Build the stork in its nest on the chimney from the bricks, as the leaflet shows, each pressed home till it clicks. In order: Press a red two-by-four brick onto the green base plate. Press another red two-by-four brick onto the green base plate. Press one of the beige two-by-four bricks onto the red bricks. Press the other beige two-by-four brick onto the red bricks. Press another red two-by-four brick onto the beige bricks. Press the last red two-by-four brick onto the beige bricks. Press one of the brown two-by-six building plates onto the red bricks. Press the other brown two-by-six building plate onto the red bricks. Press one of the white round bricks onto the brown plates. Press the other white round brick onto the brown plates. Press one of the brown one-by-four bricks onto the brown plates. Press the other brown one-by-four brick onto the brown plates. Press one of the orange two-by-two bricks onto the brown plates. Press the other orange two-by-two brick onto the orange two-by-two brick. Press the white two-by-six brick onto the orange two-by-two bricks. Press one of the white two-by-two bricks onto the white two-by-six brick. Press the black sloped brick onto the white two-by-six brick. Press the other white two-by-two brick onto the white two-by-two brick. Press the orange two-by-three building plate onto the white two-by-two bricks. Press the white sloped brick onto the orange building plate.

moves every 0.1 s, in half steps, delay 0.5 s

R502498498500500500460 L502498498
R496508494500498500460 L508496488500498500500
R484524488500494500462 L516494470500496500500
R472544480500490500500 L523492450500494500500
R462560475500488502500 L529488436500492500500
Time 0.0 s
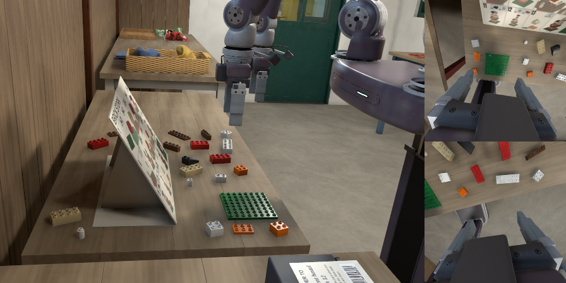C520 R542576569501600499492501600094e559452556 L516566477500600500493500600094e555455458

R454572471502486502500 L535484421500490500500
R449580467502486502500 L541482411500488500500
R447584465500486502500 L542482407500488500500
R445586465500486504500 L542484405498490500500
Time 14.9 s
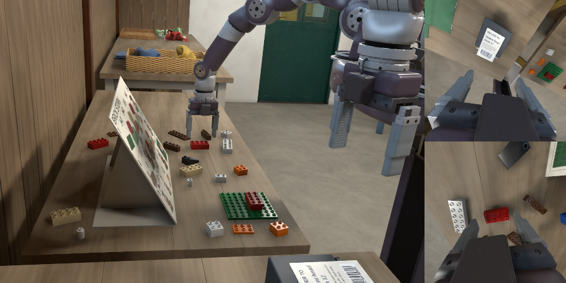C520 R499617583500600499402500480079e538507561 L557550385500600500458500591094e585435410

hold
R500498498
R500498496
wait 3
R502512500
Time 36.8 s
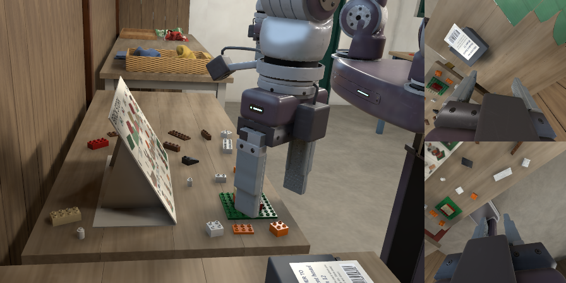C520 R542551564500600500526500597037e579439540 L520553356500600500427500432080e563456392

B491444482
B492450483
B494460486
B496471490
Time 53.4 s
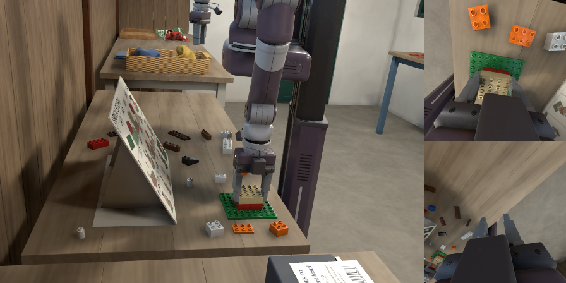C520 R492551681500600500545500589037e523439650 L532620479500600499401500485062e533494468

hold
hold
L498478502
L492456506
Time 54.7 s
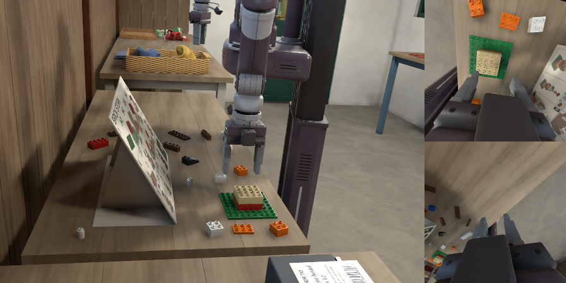C520 R492551681500600500545500589037e523439650 L522601489500600499401500488071e519476476

L429454575502516502500
L431460575502516502500
L431466577502516502500
L431474581502516502500
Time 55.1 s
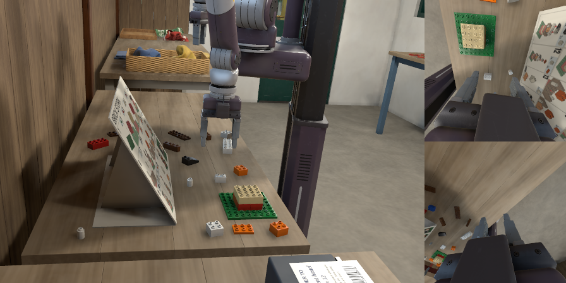C520 R492551681500600500545500589037e523439650 L507590504501600499400501500071e497465491

L433480585504516502500
L435488585504516502500
L435494587502518502500
Re500502500 L435500589502518500500e477502578
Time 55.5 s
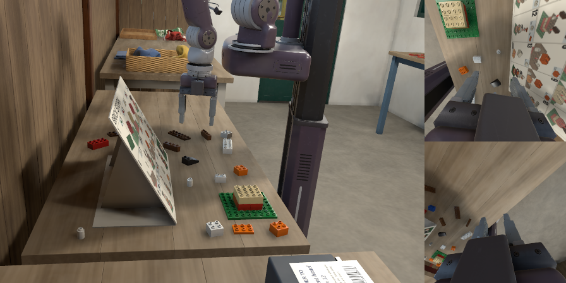C520 R492551681500600500545500589037e523439650 L491582520501600498401501512071e484455518

L435500587504516500500
L435500587502516500500
L433498589502516502500
L431500589500516504500
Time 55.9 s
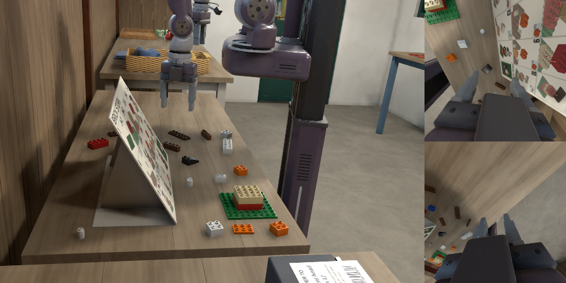C520 R492551681500600500545500589037e523439650 L477579539500600499403500524071e480452540

L433508587502516502500
L427522573502516500500
L421536557502516500500
L417552535502516502500
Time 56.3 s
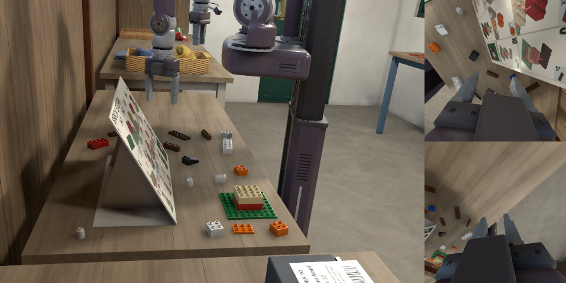C520 R491551681500600500545500589037e523440650 L465579556501600499406501534071e476454551

L416562513502516502500
L420570495502516502500
L424574485502516502500
L424574479502516502500
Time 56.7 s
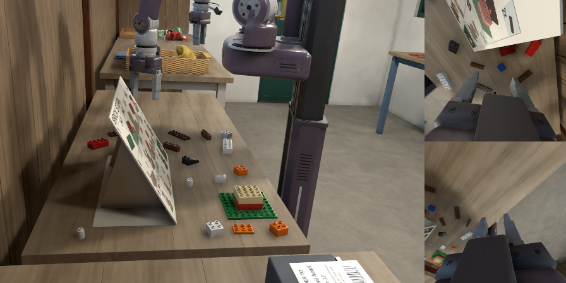C520 R492551681500600500545500589037e523440650 L447584575501600499412501547071e471463564

L428572479502516504500
L436568481500512504500
L448558485500510502500
L466540491
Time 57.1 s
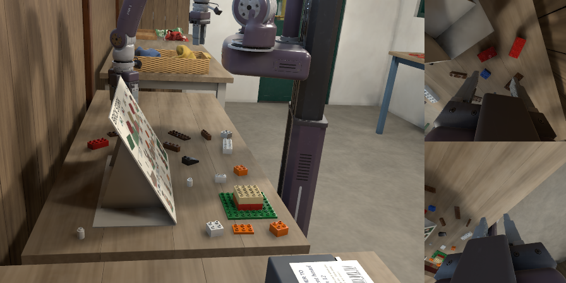C520 R491551681500600500545500589037e523440650 L429599575501600499418501557071e460482563

L482526492
L494514496
L498502498
hold
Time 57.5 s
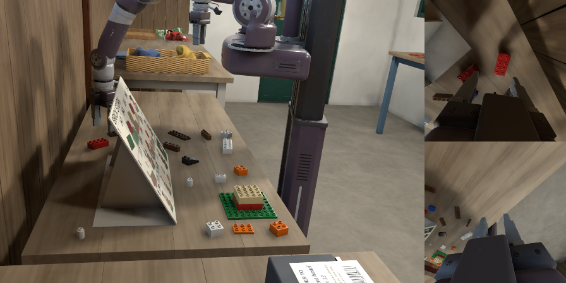C520 R491551681500600500545500589037e523440650 L416612572501600500423501564071e455497561

L502498498500500502500
hold
hold
hold
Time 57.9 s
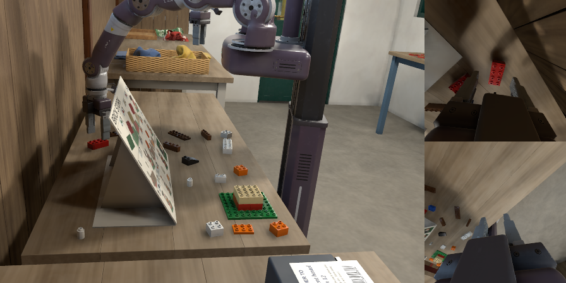C520 R492551681500600500545500589037e523440650 L412617571501600500425501566071e454507559

L500510502500502500476
L500522504
L500532504
L500532500
L502526498
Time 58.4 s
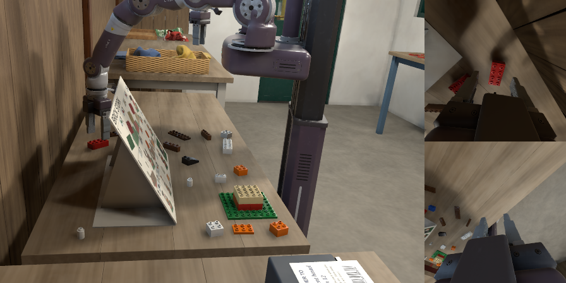C520 R491551681500600500545500589037e523440650 L412617571500600500425500566071e454506559

L502514498
hold
hold
hold
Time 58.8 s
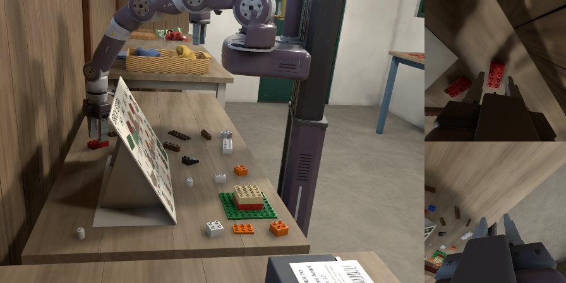C520 R491551681500600500545500589037e523440650 L412623572500600500425501566047e454514560

hold
hold
L502498498
hold
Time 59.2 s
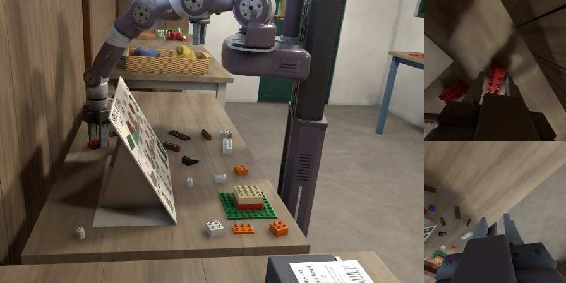C520 R491551681500600500545500589037e523440650 L412626572500600500425500566047e455516559

hold
L502498498500500500460
L502498498500500500460
L502498498500500500461
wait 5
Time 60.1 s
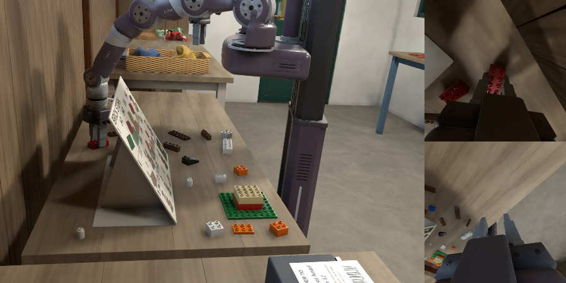C520 R491551681500600500545500589037e523440650 L412626572500600500425500566030e455515559

L514484500
L528468502
L546456505500496500500
L564450505500492500500
L580446507500488498500
L588442507500484498500
L590444507500484498500
L592444506500484498500
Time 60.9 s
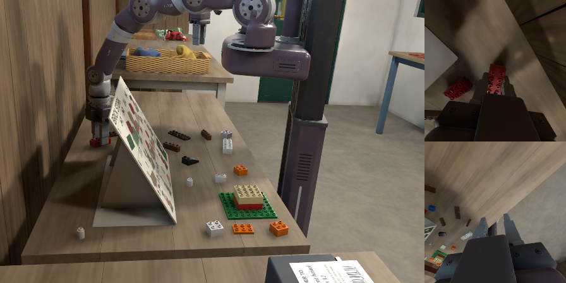C520 R491551681500600500545500589037e523440650 L414622572499600500425500566030e455510560

L592444506500484496500
L590446503500484496500
L592452490500484498500
L592460474502484498500
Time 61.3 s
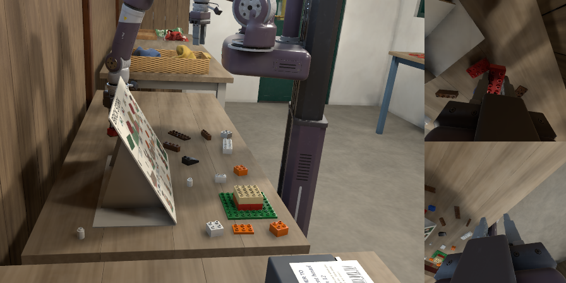C520 R492551681500600500545500589037e523440650 L430611573499600500420499559030e459491563

L587470455500482498500
L579482435500482498500
L569494421500484498500
L559504413500484500500
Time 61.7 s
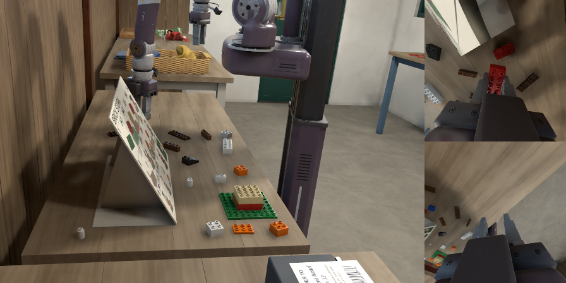C520 R491551681500600500545500589037e523440650 L453598575499600500412499548030e469472567

L550508407498484500500
L550510405498484500500
L550510407498484500500
L550510405498484500500
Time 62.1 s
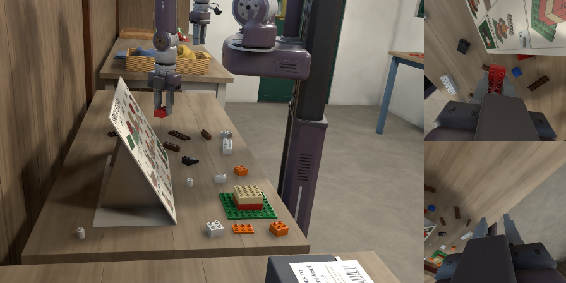C520 R492551681500600500545500589037e523440650 L471593563500600500407500537030e473466560

L550512405496484500500
L552514407496482500500
L557514409496482498500
L559514411498484498500
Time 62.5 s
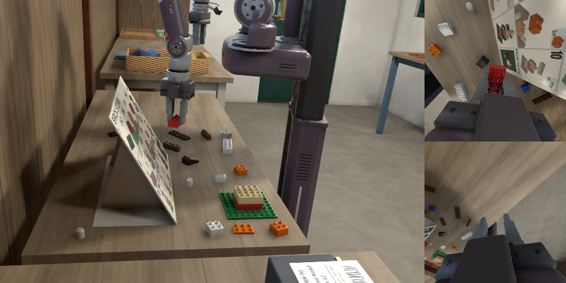C520 R491551681500600500545500589037e523440650 L480594546500600501404500527030e470469547

L563516413498484498500
L567518417496484498500
L569520421496484498500
L571522423498482498500
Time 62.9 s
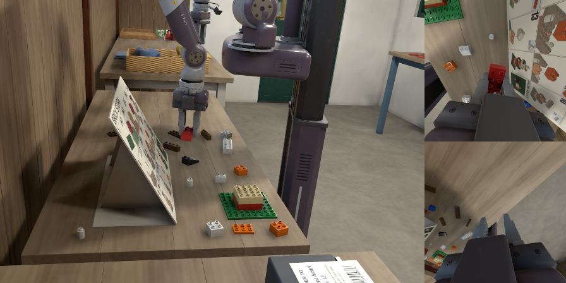C520 R491551681500600500545500589037e523440650 L492598524499600501401499513030e474475511

L573522423498482498500
L571522427498484498500
L561522435498486498500
L551522447498490498500
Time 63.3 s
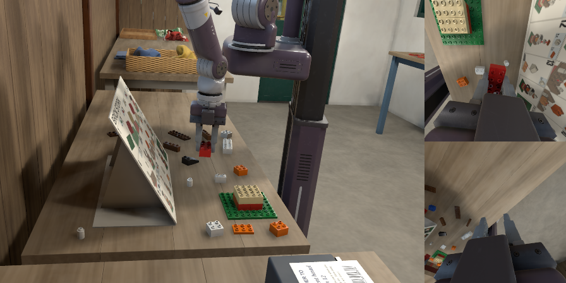C520 R492551681500600500545500589037e523440650 L504601507499600501400499503030e490478489

L535518463
L520514478
L508508490
L502502498500498498500
